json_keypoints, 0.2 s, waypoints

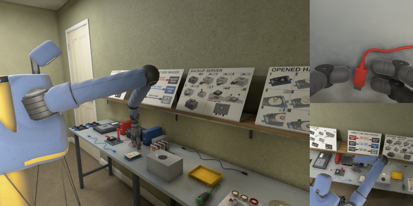R 667 12 2, 3 0 -100, 10 99 0, 29, tips 0 -26 158, 15 25 159, -15 25 160. Base. Camera 142 -1267 621, 47 86 -18, 87 -48 -3
{"arm": {"points": [663.0, 12.3, 121.8, 664.1, -12.0, 1.8, 669.0, 36.7, 2.0], "thumb": [0.0, -26.4, 158.2], "index": [15.2, 25.2, 159.2], "middle": [-15.2, 25.0, 159.9]}, "base": [0.0, 0.0, 0.000]}

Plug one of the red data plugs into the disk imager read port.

{"arm": {"points": [661.7, 11.9, 118.3, 663.1, -8.3, -1.7, 667.6, 31.8, -1.6], "thumb": [0.0, -21.4, 158.3], "index": [15.2, 21.2, 160.2], "middle": [-15.2, 20.0, 159.9]}, "base": [0.1, 0.0, 0.000]}
